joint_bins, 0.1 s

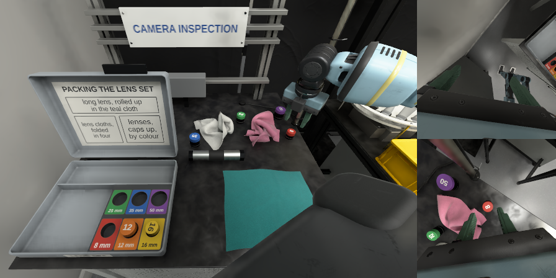R joints 117 82 -87 103 79 -91 95, 458 -535 89, 5 -18 -98, -96 -27 0, 47. L joints 23 109 27 104 114 -103 22, 399 474 283, 0 0 -100, 0 -100 0, 110. Torso joints 361. Base. Head -30 45. Camera 201 -40 465, 61 -35 -71, -50 -87 0

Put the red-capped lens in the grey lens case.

124 128 126 129 124 133 130 108 128 128 128 128 128 128 128 255 128 128 128 128 128 128
